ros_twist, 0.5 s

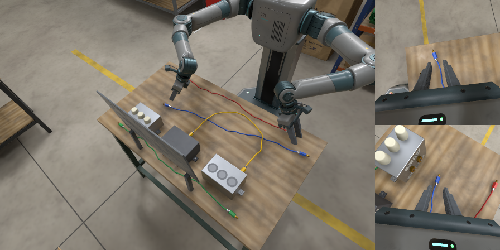R 765 -209 109, 17 -42 -89, -92 -38 0, 34. L 627 437 110, 0 43 -90, 100 0 0, 34. Base. Camera 1300 515 1041, -37 -46 -81, -66 74 -11

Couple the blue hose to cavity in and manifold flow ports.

right_twist: {linear: {x: -0.014, y: -0.046, z: -0.027}, angular: {x: 0.00, y: -0.01, z: -0.20}}
right_gripper: {position: 0.034}
left_twist: {linear: {x: -0.043, y: 0.028, z: -0.028}, angular: {x: 0.01, y: 0.00, z: 0.29}}
left_gripper: {position: 0.034}
cmd_vel: {linear: {x: 0.000, y: 0.000}, angular: {z: 0.000}}
